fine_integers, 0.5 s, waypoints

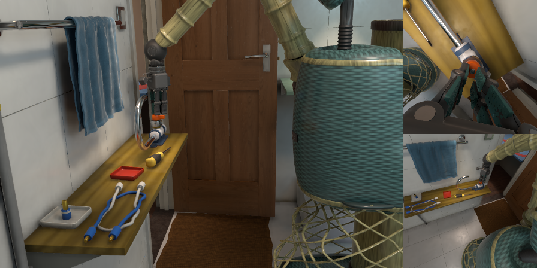R 661 -297 128, 1 0 -100, 46 -89 1, 16. Base. Camera 573 1246 457, -5 -96 -27, -100 6 -4
66132,-29697,12765,30498,7411,145,1559,0,0,0

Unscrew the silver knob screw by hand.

66129,-29703,12711,30555,7171,134,0,2,0,6
